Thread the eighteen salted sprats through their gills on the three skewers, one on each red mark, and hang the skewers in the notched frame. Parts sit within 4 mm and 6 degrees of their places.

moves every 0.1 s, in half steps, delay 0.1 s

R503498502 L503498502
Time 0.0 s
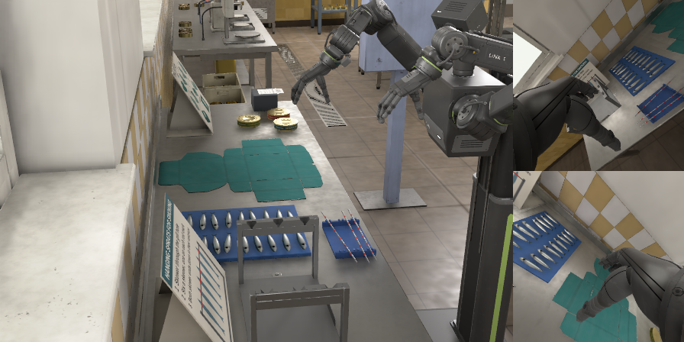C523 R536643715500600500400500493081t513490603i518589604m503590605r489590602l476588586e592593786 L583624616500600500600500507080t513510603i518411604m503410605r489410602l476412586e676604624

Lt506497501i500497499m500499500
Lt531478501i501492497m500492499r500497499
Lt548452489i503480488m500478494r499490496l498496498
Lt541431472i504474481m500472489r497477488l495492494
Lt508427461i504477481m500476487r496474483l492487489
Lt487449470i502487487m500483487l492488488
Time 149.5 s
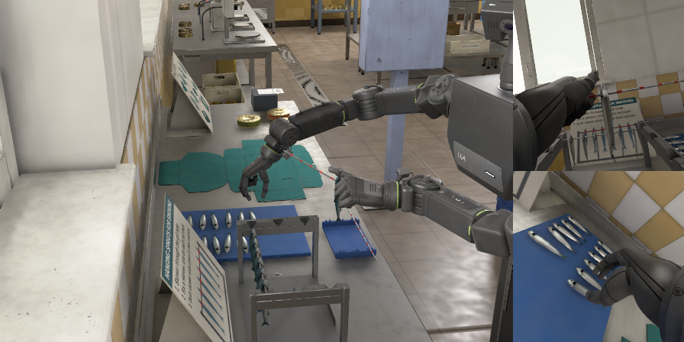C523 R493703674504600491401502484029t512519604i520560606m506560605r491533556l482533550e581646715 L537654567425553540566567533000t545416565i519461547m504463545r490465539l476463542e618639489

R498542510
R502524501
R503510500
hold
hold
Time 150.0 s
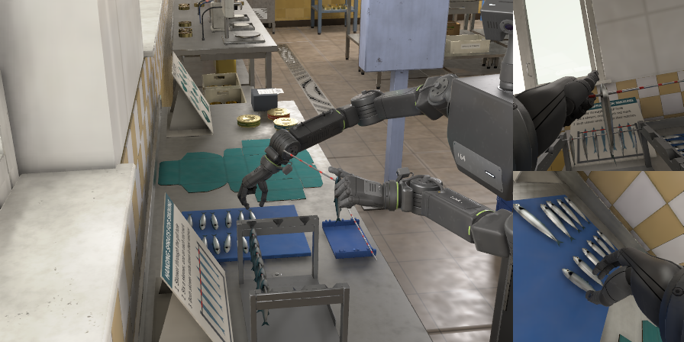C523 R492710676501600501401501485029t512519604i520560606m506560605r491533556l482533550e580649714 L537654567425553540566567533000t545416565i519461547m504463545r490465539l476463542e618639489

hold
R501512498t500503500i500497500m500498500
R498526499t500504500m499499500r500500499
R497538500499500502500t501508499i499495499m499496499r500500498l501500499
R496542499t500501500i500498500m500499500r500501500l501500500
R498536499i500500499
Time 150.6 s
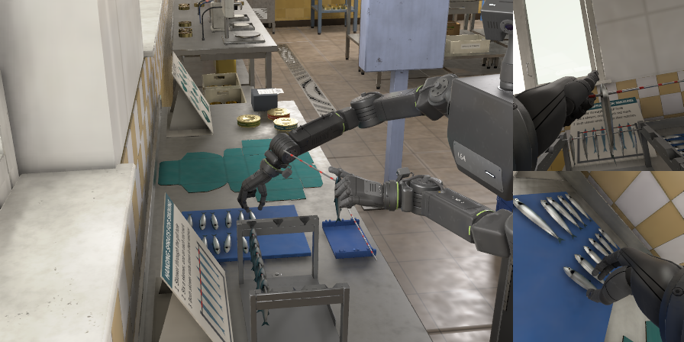C523 R492714676501600500401501485022t513523604i520557605m505558605r491533555l482533549e580651712 L537654567425553540566567533000t545416565i519461547m504463545r490465539l476463542e618639489

R501526498i500501500r500500501l500500501
R503516500
hold
hold
hold
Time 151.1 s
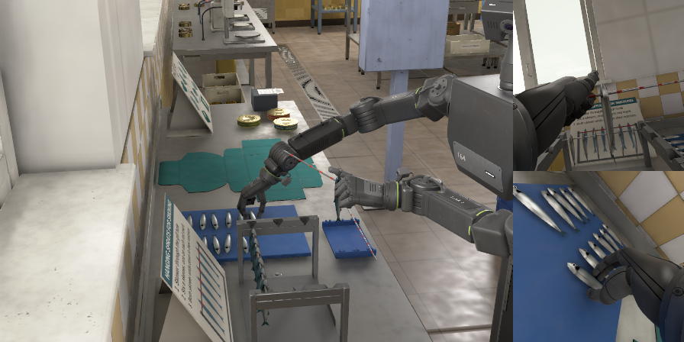C523 R491719676500600500401500485023t513522604i520557605m505557605r492534556l482533550e580653711 L537654567425553540566567533000t545416565i519461547m504463545r490465539l476463542e618639489

hold
Rt500505500i500495500m500496500
hold
Ri500495500m500496500
Ri500497500m500496500
Rt500500499i500500499m500495500
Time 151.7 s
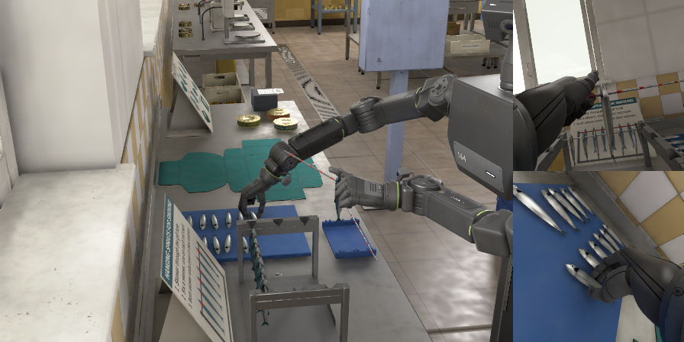C523 R491719676500600500401500485016t512524605i520553606m506553605r492534556l482533550e579653711 L537654567425553540566567533000t545416565i519461547m504463545r490465539l476463542e618639489

Rt500503499i500498499m499500500
Rt501508498i500496499m500499499r500500499l500500499
Rt501513497i499494499m500498498r500500497l500500498
Rt501514497m500495498l501500498
Ri499494498r500500497l501500498
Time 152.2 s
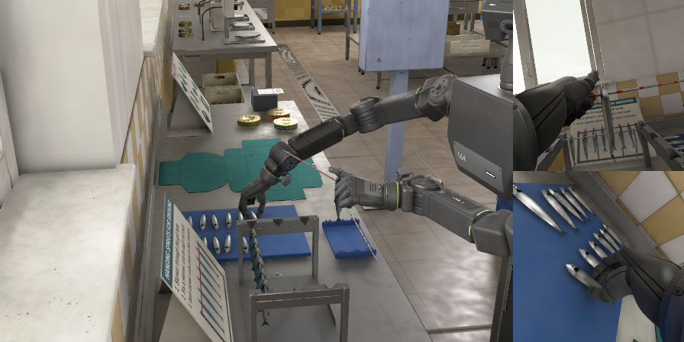C523 R491719676500600500401500485014t512526604i520552605m505552605r492534554l482533549e579653711 L537654567425553540566567533000t545416565i519461547m504463545r490465539l476463542e618639489

Rl501500498
Ri499493498r500500498
R503498500r500500498l500500498
R503494500
R501478498r500500498l500500498
R502454497498502499500
R505428489489502495500
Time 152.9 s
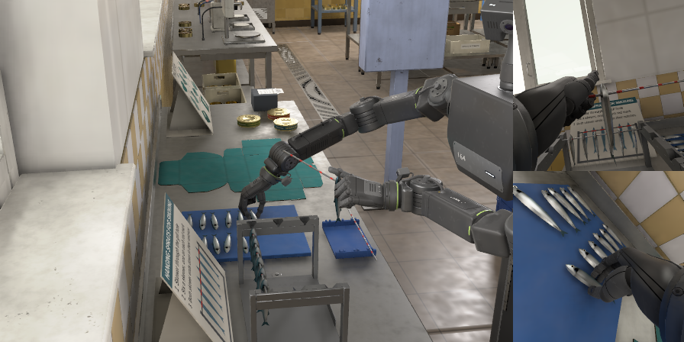C523 R491718676500600500401500485013t512526605i520552605m505552605r492533550l482533545e580653711 L537654567425553540566567533000t545416565i519461547m504463545r490465539l476463542e618639489

R509408480476502488500r500501498l500501499
R514402466465502480500e492460511
R518404454451500473500e493468507
R522408444441500469500
R522412440434498469500
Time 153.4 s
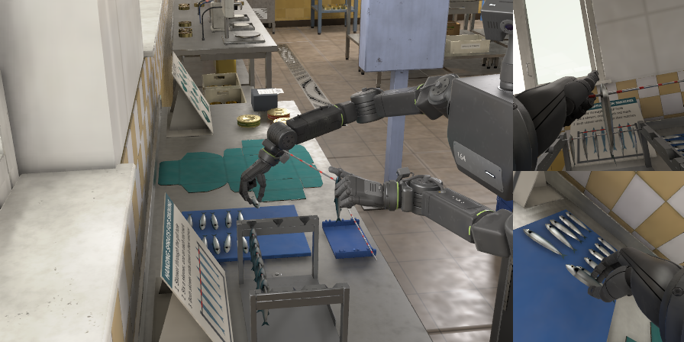C523 R493703671509598484401507486013t512526605i520552605m505552605r492534548l482534544e579646714 L537654567425553540566567533000t545416565i519461547m504463545r490465539l476463542e618639489

R524414438431496469500t502511497r500501499l500501499
R524416438427492471500
R524418438426492473500
R522420437427490476500
R522422437424490479500r499501500
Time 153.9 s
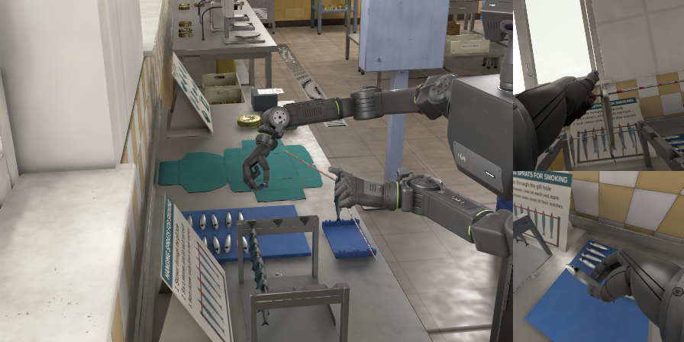C523 R498686658529577444404519477013t512526605i520552605m505552605r492535547l482535543e579646713 L537654567425553540566567533000t545416565i519461547m504463545r490465539l476463542e618639489

R524426438425490482500
R525426440425490485500
R525428440425490489500
R525430440425490492500
R525434440427490493500
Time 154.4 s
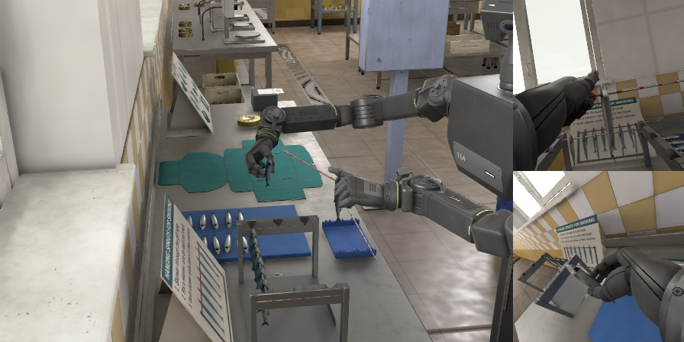C523 R502670645541537417409515462013t512526605i520552605m505552605r491536547l482535543e578653710 L537654567425553540566567533000t545416565i519461547m504463545r490465539l476463542e618639489

R526444438436492494500
R529458437450494494500
R528470442468496497500e508546471
R526484452
R520492468491500499500
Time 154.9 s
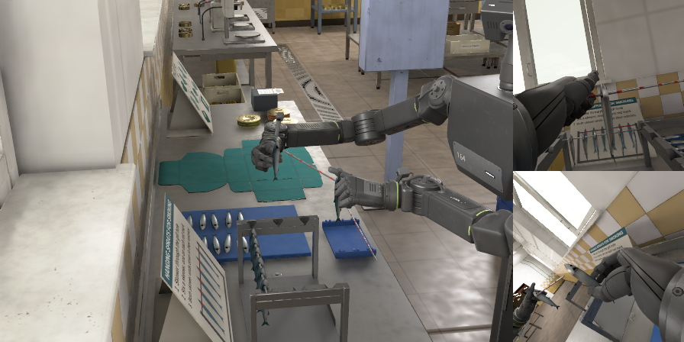C523 R508658632547500412412501453013t513526605i520552605m505552605r491536547l482535543e580664704 L537654567425553540566567533000t545416565i519461547m504463545r490465539l476463542e618639489

R513496482
hold
hold
hold
hold
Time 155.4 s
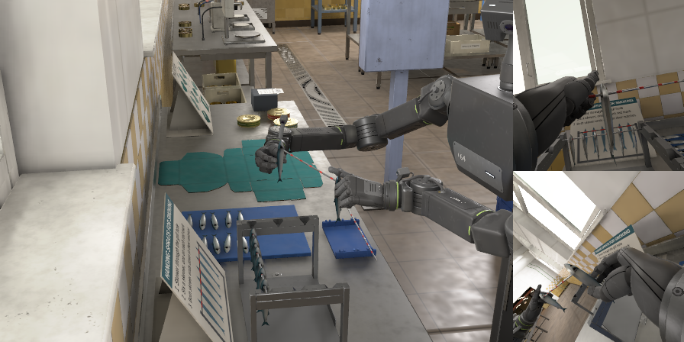C523 R509657629547498412411500453013t513526605i520552605m505552605r491536547l482535543e580666703 L537654567425553540566567533000t545416565i519461547m504463545r490465539l476463542e618639489

hold
R505500496
R506502492
R506504492
R506504492
R505502493
R507500493
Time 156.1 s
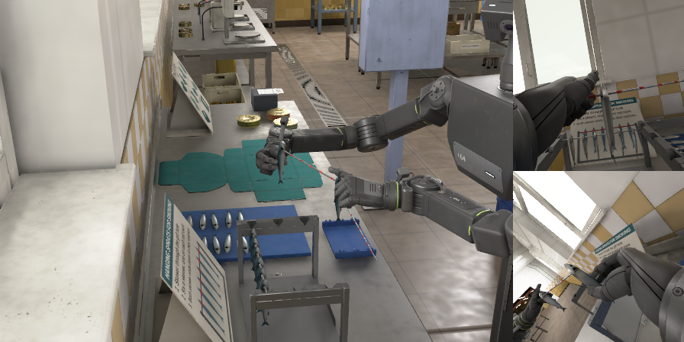C523 R510658627547498412412500453013t513526605i520552605m505552605r491536547l482535543e580666703 L537654567425553540566567533000t545416565i519461547m504463545r490465539l476463542e618639489

R510498485
R517498475
R531496449501500498500
R545496422
R559496398502500497500
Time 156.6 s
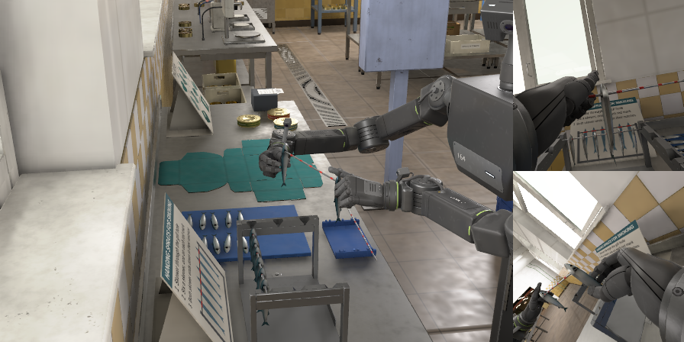C523 R513658622546498411411501453013t513526605i520552605m505552605r491536547l482535543e581667703 L537654567425553540566567533000t545416565i519461547m504463545r490465539l476463542e618639489

R567494383503500495500e494506488
R573494375505500493500e486500485
R574494373503500492500e478496480
R575494372502500494500e469494474
R574494376502500494500i499492497m500496498
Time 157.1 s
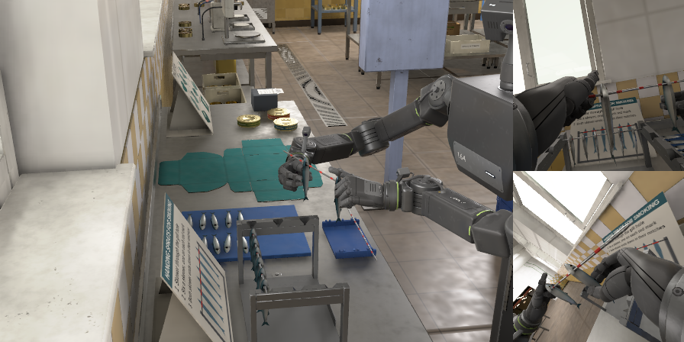C523 R526658598546498411412506453013t513526605i520552605m505552605r491536547l482535543e580668700 L537654567425553540566567534000t545416565i519461547m504463545r490465539l476463542e618639489

R569496387
R556496405502500497500
R543498432
R527498458
R515500479
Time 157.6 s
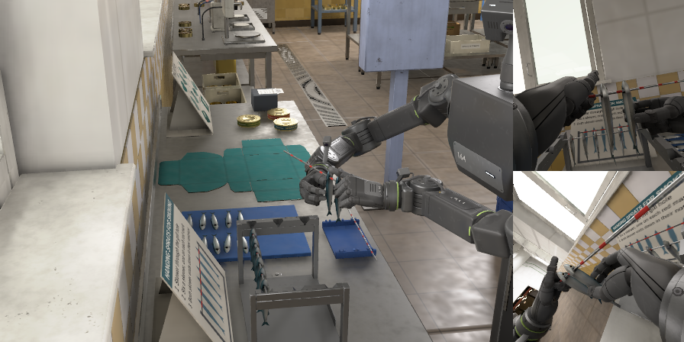C523 R537657579547498412412509453013t512526605i520551605m506552605r491536547l482535543e572666694 L537654566425553540566567534000t545416565i519461547m504463545r490465539l476463542e618639489

hold
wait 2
R503498500
hold
Rt502509497i499495498m500498499
Rt501503500i499498500m500499500
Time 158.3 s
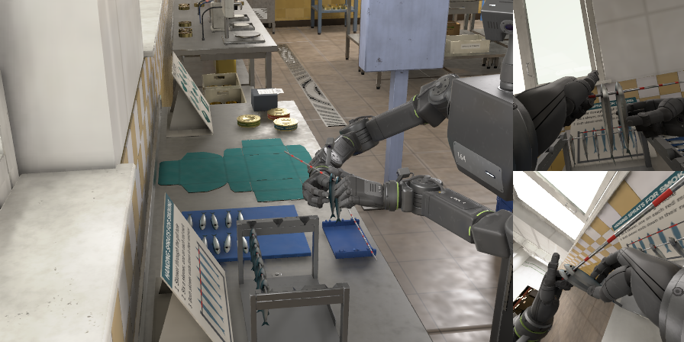C523 R538657577547498412412509453013t512526605i520551605m506552605r491536547l482535543e571664693 L537654566425553540566567533000t545416565i519461547m504463545r490465539l476463542e618639489

Rt500499500i500501500m500501500
Rt500499500i500501500m500501500
Rt500499500i500502500m500502500
Rt500498500i500502500m500503500
Rt500494500i500505500m500506500r500499501l500500501
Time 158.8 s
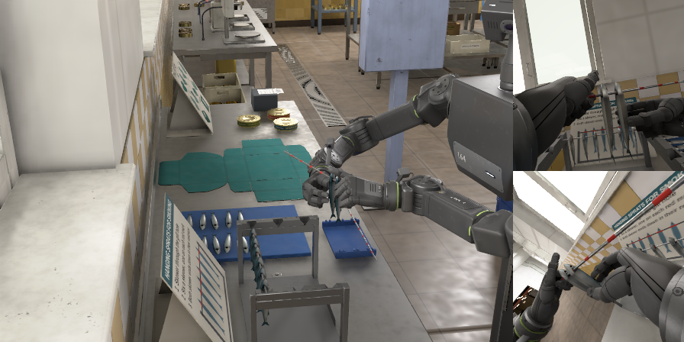C523 R538657577547498412412509453017t512524605i520553605m506553605r491536547l482535543e571664693 L537654566425553540566567533000t545416565i519461547m504463545r490465539l476463542e618639489

Ri500506500r500498503l501498502
Rr500499505l500499503
Rt500499499m499502500l501498504
Rr500500502l500499505
Rr500500502
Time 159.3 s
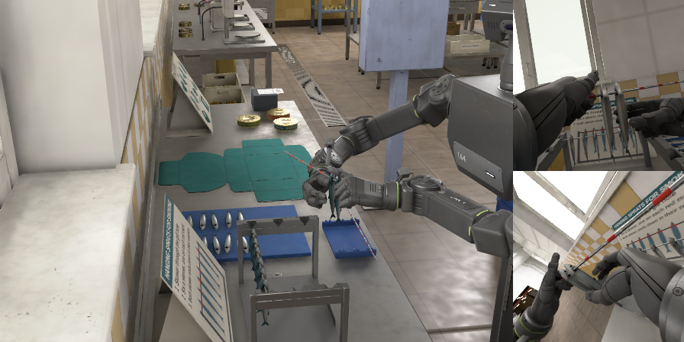C523 R538657577547498411412509453029t512518605i520560605m506559605r491534551l482533546e571664693 L537654566425553540566567533000t545416565i519461547m504463545r490465539l476463542e618639489

hold
R502500501r500500502
R500500507r500500502
R493500520
R483500539
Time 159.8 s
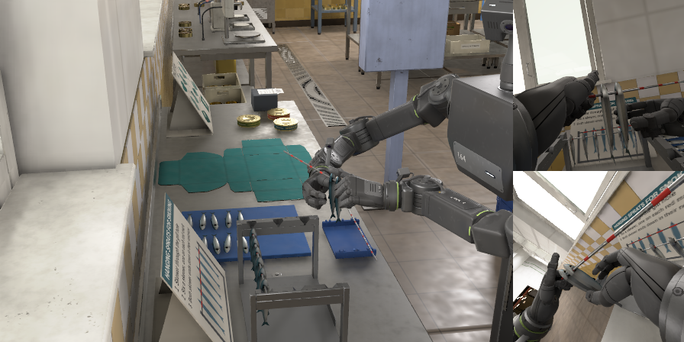C523 R538657577547498412412509453029t512518604i520560605m505560605r491534554l482532550e571664693 L537654566425553540566567533000t545416565i519461547m504463545r490465539l476463542e618639489

R466502569
R451504598
R440506621
R432506636e535502537
R429504643
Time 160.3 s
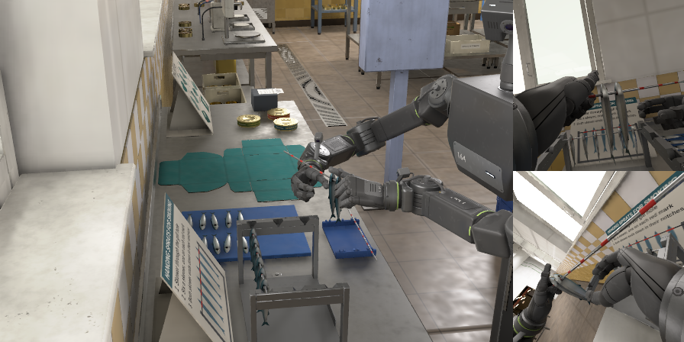C523 R530658591546498411412509454029t512518604i520560605m505560605r491534555l482532550e577667698 L537654566425553540566567533000t545416565i519461547m504463545r490465539l476463542e618639489

R425504645
R427508639503500502500
R432512628509500504500
R439524601524504507500
R447536575540506513500
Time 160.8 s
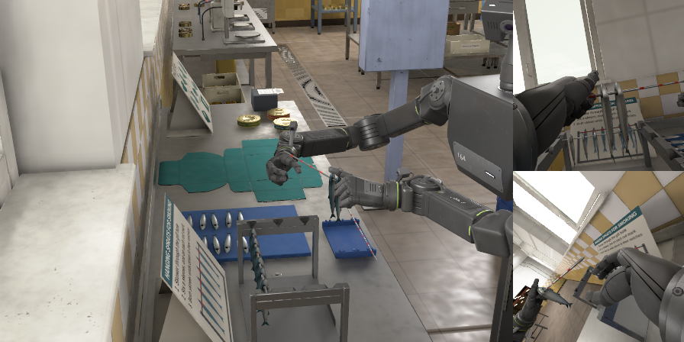C523 R515660618546500411412509454029t512518604i520560605m505560605r491534555l482532550e581665704 L537654567425553540566567533000t545416565i519461547m504463545r490465539l476463542e618639489

R454548548555508519500
R459556530564510523500
R461560521570512525500
R461562517573512524500e472450505
R462562515575512525500
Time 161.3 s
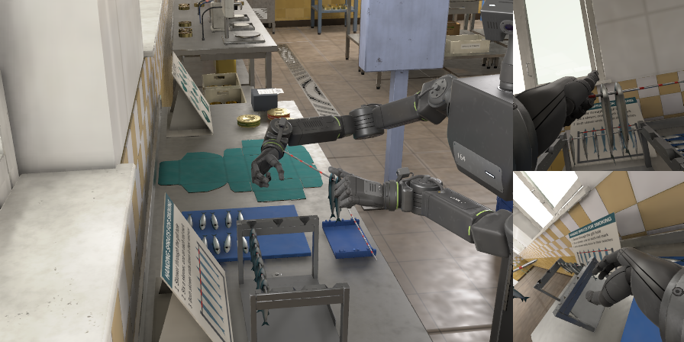C523 R505671629540536416408513462029t512518604i520560605m505560605r491534555l482532550e577657707 L537654567425553540566567533000t545416565i519461547m504463545r490465539l476463542e618639489

R464562514574512527500
R464562514574512527500
R463564511572512526500
R463564511572512526500
R464566509572512526500
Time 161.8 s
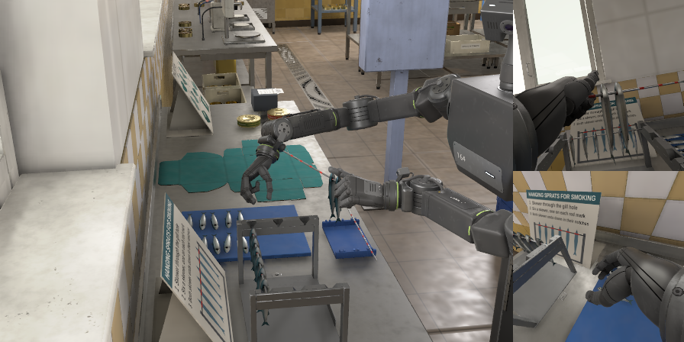C523 R497686633524578442404513477029t512518604i520560605m505560605r491534555l482532550e572651705 L537654567425553540566567533000t545416565i519461547m504463545r490465539l476463542e618639489

R465566508574512527500
R467568506572512526500
R469570505563510525500
R476572503551508518500
R484564501534506514500
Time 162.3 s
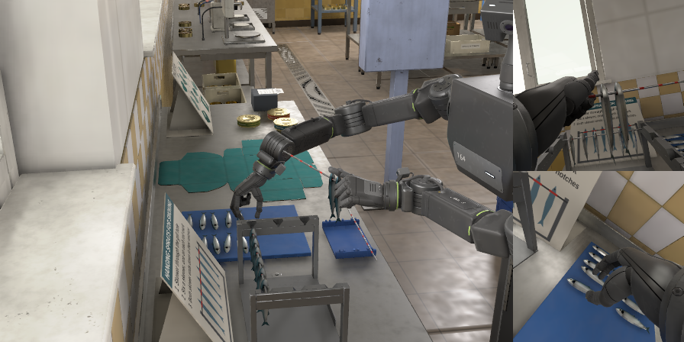C523 R489701636506599485401504488029t512518604i520560605m505560605r491534555l482532550e566652697 L537654567425553540566567533000t545416565i519461547m504463545r490465539l476463542e618639489

R494550501
R500532500
hold
hold
hold
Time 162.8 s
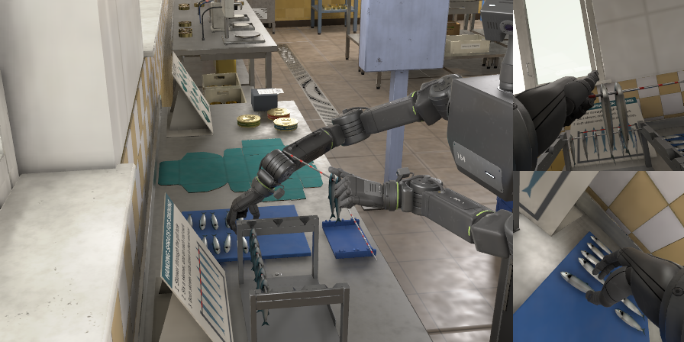C523 R486710637500600500400500491029t512518604i520560605m505560605r491534555l482532550e564656692 L537654567425553540566567533000t545416565i519461547m504463545r490465539l476463542e618639489

hold
hold
R502512501501496498500i499499500
R500526503500494500500t501505500i499497500m500498500r500500499
R500538503500492500500t500501500i500498500r500500501
R500542503500492500500t500502500m500499500
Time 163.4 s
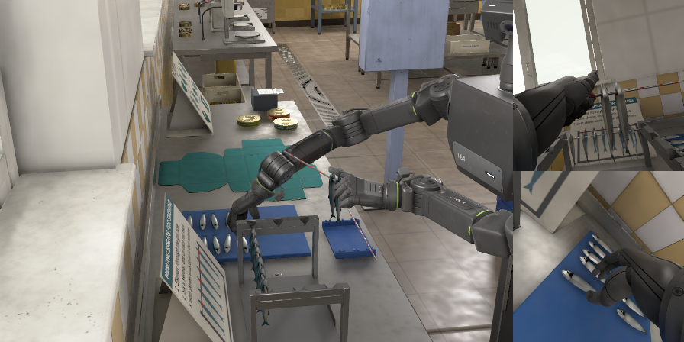C523 R486712637500600500401500490028t513519604i520559605m505560605r491534555l482532550e564657691 L537654567425553540566567533000t545416565i519461547m504463545r490465539l476463542e618639489

R500536503t500506499i500497499m500497499r500500499l501501499
R502526501t500500501i500501500m500499500r501500500l501500500
R502514501i500501500
Rt500497501r500500501l500500501
Rt500499500
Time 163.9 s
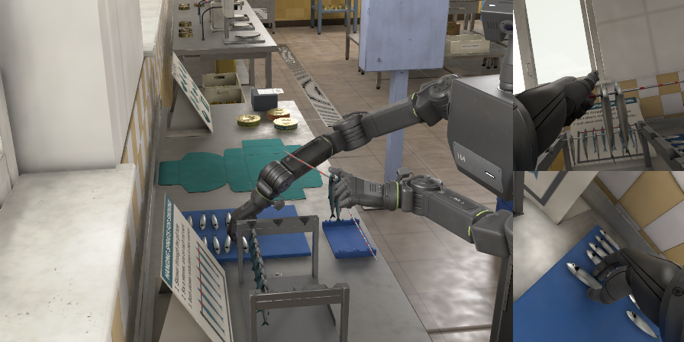C523 R486719638501600500401501486024t513522605i520558605m505557605r492534555l482533549e565659690 L537654567425553540566567533000t545416565i519461547m504463545r490465539l476463542e618639489

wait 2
R503500500t500505500i500496500m500496500
hold
Rt500506500i500496500m500496500
Rt500506499i500495500m500496500
Rt500504499m500496500
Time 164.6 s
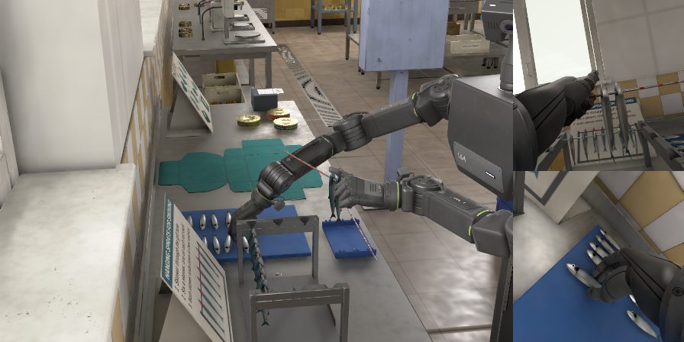C523 R486719637501600500401501486017t512524605i520554605m505554605r492534556l482533550e565659690 L537654567425553540566567533000t545416565i519461547m504463545r490465539l476463542e618639489

Rt500503499i500499500m501500500
Rt501508498i499498499m500499499r500500499l500500499
Rt501513496i499497498m500497498r500500497l500500498
Rt502514496i499495498m500495498l501500498
Rr500500498l501501498
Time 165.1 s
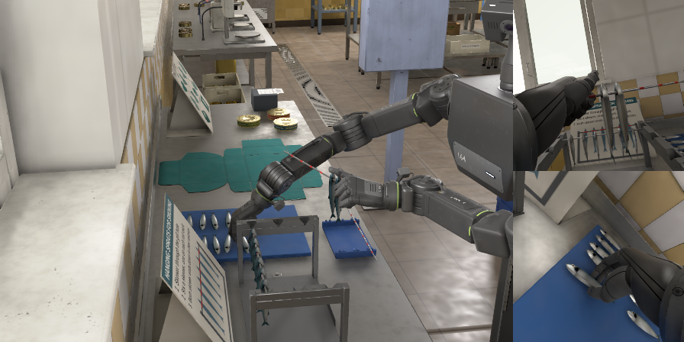C523 R486719637501600500401501486014t512526604i520553605m505553605r492534555l482533549e565659690 L537654567425553540566567533000t545416565i519461547m504463545r490465539l476463542e618639489

Rt501511497r500500498l501501498
Rr500500498l500500498
hold
Rm499494498r500500498l500500498
R502498501
R502492501
R502476501m500495498r500500498l500501498
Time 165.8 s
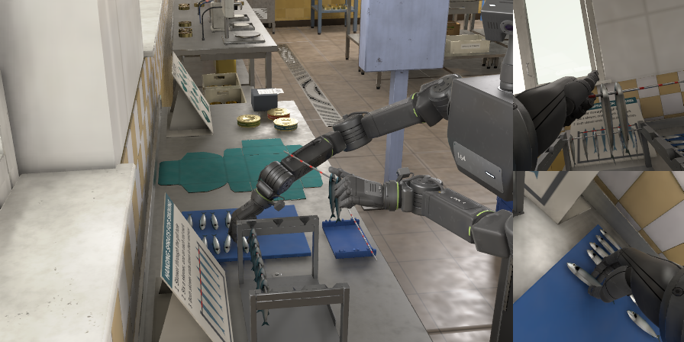C523 R486719637501600500401501486013t513527604i520553605m505552605r492534550l482533545e565659690 L537654567425553540566567533000t545416565i519461547m504463545r490465539l476463542e618639489

R503450500498500499500e493476510
R507426500491500491500e492464519
R513410502479500481500r500501499l500501499
R518406503467498470500
R523408502455496459500
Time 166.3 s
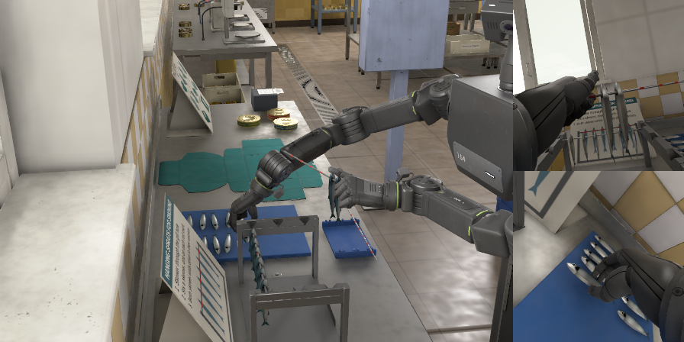C523 R487710638504600496401504487013t513527604i520553605m505552605r492534548l482535543e564655693 L537654567425553540566567533000t545416565i519461547m504463545r490465539l476463542e618639489

R526414501446494455500
R529416501439494455500r499501499
R530418502434494459500
R530420502430492464500
R532420503427492468500
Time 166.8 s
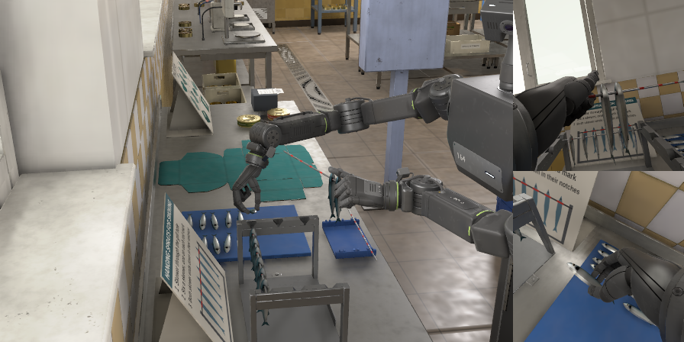C523 R492693637532587463406525478013t513527604i520553605m505552605r491536547l482535542e565650697 L537654567425553540566567533000t545416565i519461547m504463545r490465539l476463542e618639489

R532422503426494473500
R532424503424494479500
R533424501422496482500
R533426501421498487500
R533428501421500491500
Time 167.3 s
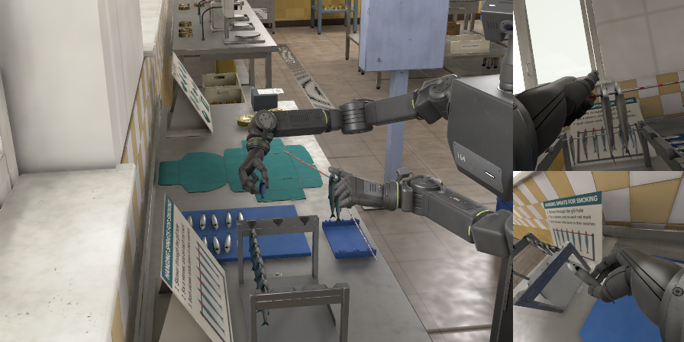C523 R499677636548553430412527461013t513527604i520553605m505552605r491536547l482535542e569653701 L537654567425553540566567533000t545416565i519461547m504463545r490465539l476463542e618639489

R534430500423502495500e538542509
R535434495425504499500e538546505
R536442486434504500500
R537456475450504502500
R533472467467504502500
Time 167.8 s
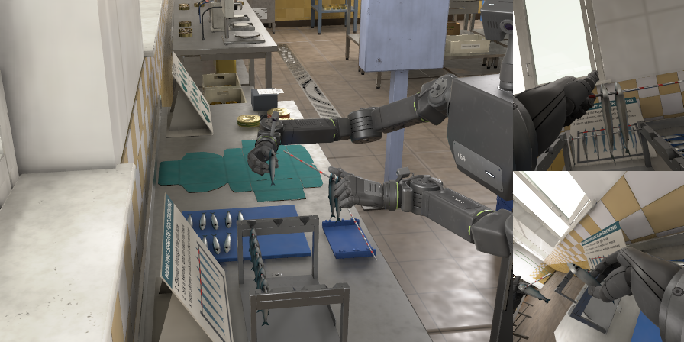C523 R505662634548511413412507452013t513527604i520553605m505552605r491536547l482535542e577661704 L537654567425553540566567533000t545416565i519461547m504463545r490465539l476463542e618639489

R528484466481502499500
R521492473
hold
hold
hold
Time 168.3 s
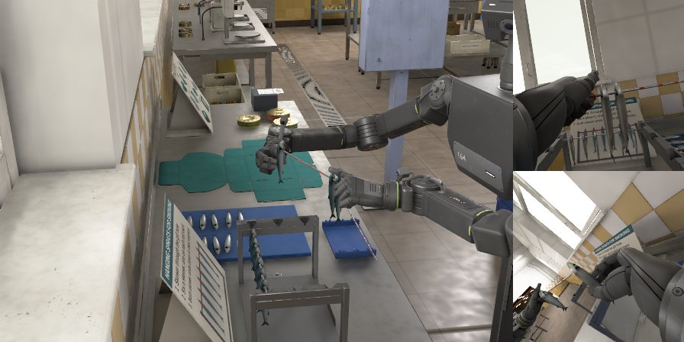C523 R510658629547498412412500453013t513527604i520553605m505552605r491536547l482535542e581666703 L537654567425553540566567533000t545416565i519461547m504463545r490465539l476463542e618639489

hold
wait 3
R504500498m499494497r500501500
hold
hold
R503498495
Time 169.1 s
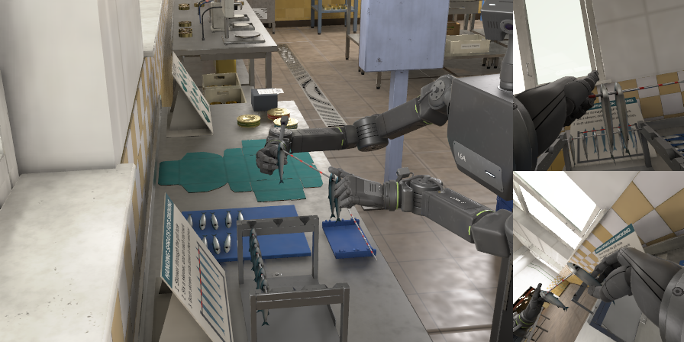C523 R510658628547498412412500453013t513527604i520553605m505552604r491536547l482535542e581666703 L537654567425553540566567533000t545416565i519461547m504463545r490465539l476463542e618639489

R506498492
R508500489
R509500487
R511500484
R514498480
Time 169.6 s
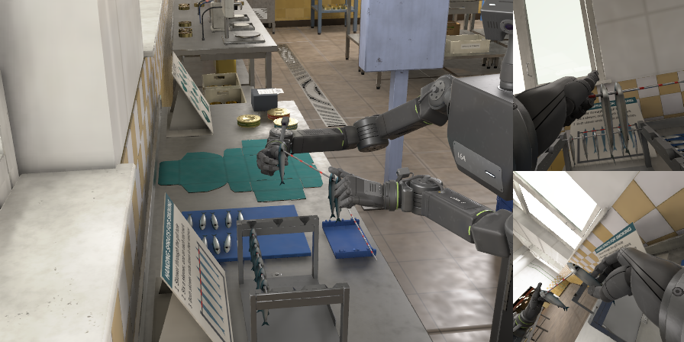C523 R511658627547498412412500453013t513527604i520553605m504552604r491536547l482535542e581666703 L537654567425553540566567533000t545416565i519461547m504463545r490465539l476463542e618639489

R520498468
R528498453
R540496428
R551494406e498512489
R559494390e494512484
